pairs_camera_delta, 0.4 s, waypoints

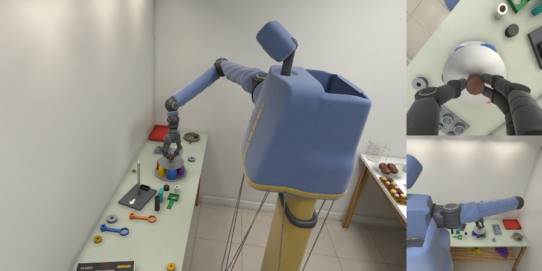R -210 134 2034, -8 89 45, -81 20 -55, 27, tips 0 -25 176, 15 23 177, -15 26 177. Base. Camera 1979, 8 -89 -46

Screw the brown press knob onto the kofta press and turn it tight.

position x=+0 y=+0 z=+0 rotation rx=-3.3 ry=+39.6 rz=+20.2 grip=-15 thumb thumb_x=+0 thumb_y=+22 thumb_z=-9 index index_x=+0 index_y=-16 index_z=-6 middle middle_x=+0 middle_y=-18 middle_z=-6
